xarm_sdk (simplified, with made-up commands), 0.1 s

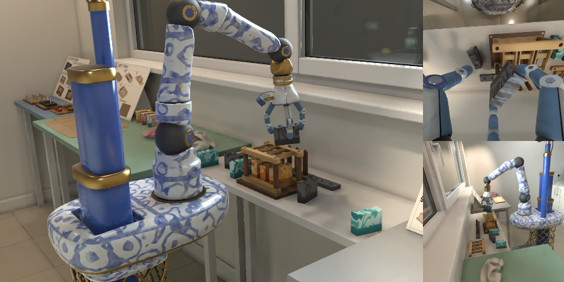R 435 -57 215, 8 -1 -100, 56 83 3, 87, tips 0 -50 146, 46 27 146, -45 26 147. Base. Camera -615 -1195 627, 53 80 -27, 82 -57 -5
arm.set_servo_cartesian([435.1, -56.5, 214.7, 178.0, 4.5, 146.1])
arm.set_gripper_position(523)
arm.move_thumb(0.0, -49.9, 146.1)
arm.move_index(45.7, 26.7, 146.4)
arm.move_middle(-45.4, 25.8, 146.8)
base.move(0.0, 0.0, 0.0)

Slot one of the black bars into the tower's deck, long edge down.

arm.set_servo_cartesian([439.1, -3.7, 229.5, 178.8, 5.7, 165.2])
arm.set_gripper_position(431)
arm.move_thumb(0.0, -50.1, 146.1)
arm.move_index(37.5, 24.3, 146.4)
arm.move_middle(-37.4, 23.8, 146.8)
